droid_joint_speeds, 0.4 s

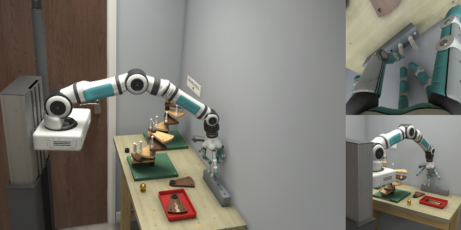R joints -4 66 55 2 48 -10, 812 59 133, 18 4 -98, 96 20 19, 25, tips 0 -21 147, 108 -35 133, 12 17 146, -12 16 146, -110 -36 132. Torso joints 799. Base. Camera 409 -1472 1017, 10 92 -38, 99 -8 7

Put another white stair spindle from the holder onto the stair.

[0.00, 0.15, -0.07, 0.00, -0.08, -0.01, 0.84, 0.000, 0.000, 0.000, 0.000, 0.000, -0.001, 0.000, 0.000, 0.000, 0.000, 0.000, 0.000, 0.000, 0.000, 0.000, 0.000, 0.000, 0.000, 0.000]
